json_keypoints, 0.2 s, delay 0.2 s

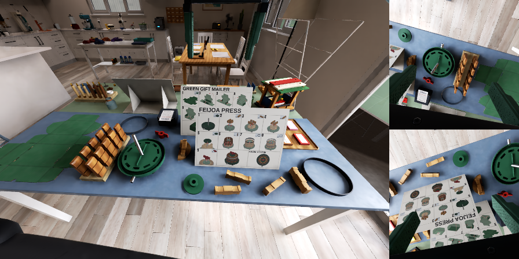R 499 -4 526, 0 0 -100, 0 100 0, 110. L 313 421 566, 8 -9 -99, -9 99 -9, 110. Base. Camera 183 10 588, 73 9 -67, 12 -99 0
{"right": {"points": [498.8, -4.1, 645.7, 498.7, -69.0, 525.6, 498.6, 61.0, 525.7]}, "left": {"points": [303.1, 431.5, 685.4, 306.9, 485.5, 560.1, 318.5, 356.6, 572.4]}, "base": [0.0, 0.0, 0.000]}

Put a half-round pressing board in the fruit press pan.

{"right": {"points": [498.1, -3.9, 646.6, 498.1, -68.9, 526.6, 498.0, 61.1, 526.6]}, "left": {"points": [297.6, 477.2, 653.0, 309.9, 515.8, 522.7, 332.6, 391.4, 552.8]}}
